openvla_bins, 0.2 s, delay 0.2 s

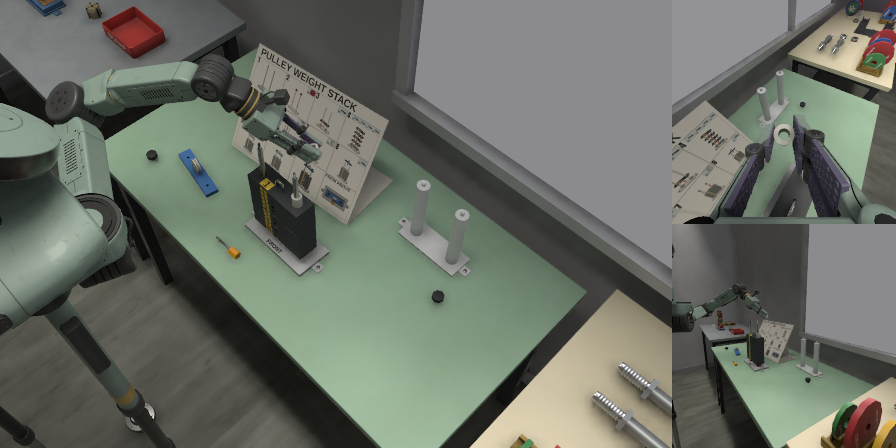R -52 -159 1408, 76 50 41, -23 80 -55, 22. Base. Camera 1418, -1 -57 -82

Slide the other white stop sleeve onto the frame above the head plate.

96 117 133 134 114 141 0 128 128 128
